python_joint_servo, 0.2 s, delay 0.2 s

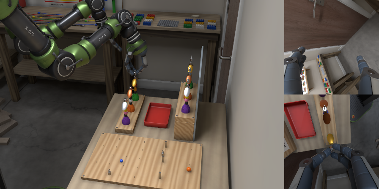R joints -28 24 82 -33 -90 -118, 592 -7 152, -5 4 -100, -78 62 7, 0, tips 0 -8 145, 12 11 147, -12 4 145. L joints 0 9 109 0 -102 0, 642 222 226, 83 0 -56, -56 0 -83, 126, tips 0 75 145, 12 -74 147, -12 -74 147. Torso joints 778. Base. Camera 126 -1176 826, 33 78 -53, 92 -40 -1
right.servo_j([-0.490, 0.423, 1.429, -0.572, -1.567, -2.066])
right.gripper.move(0.000)
right.move_thumb(0.000, -0.008, 0.145)
right.move_index(0.012, 0.011, 0.147)
right.move_middle(-0.012, 0.004, 0.145)
left.servo_j([0.001, 0.152, 1.911, 0.001, -1.785, -0.003])
left.gripper.move(0.126)
left.move_thumb(0.000, 0.075, 0.145)
left.move_index(0.012, -0.074, 0.147)
left.move_middle(-0.012, -0.074, 0.147)
torso.move(0.778)
base.move(0.000, 0.000, 0.000)

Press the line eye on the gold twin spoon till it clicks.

right.servo_j([-0.492, 0.422, 1.439, -0.572, -1.575, -2.070])
right.move_thumb(0.000, -0.004, 0.143)
right.move_index(0.012, 0.006, 0.146)
right.move_middle(-0.012, 0.005, 0.145)
left.servo_j([0.001, 0.151, 1.912, 0.001, -1.785, -0.003])
